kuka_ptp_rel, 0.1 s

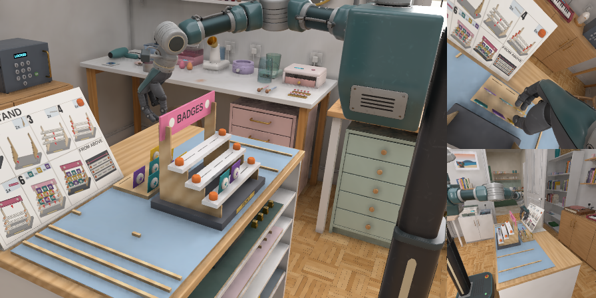R joints 94 19 -105 75 81 -67 59, 622 1 215, -33 0 -94, 94 1 -33, 16, tips 15 31 125, 24 62 125, 6 62 126, -10 40 66, -21 39 59. Torso joints 807. Base. Camera -57 938 624, 41 -82 -40, -89 -46 4

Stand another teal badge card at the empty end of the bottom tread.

PTP_REL {A1 -2.63, A2 -2.25, A3 0.45, A4 -5.94, A5 0.86, A6 0.61, A7 -3.46}
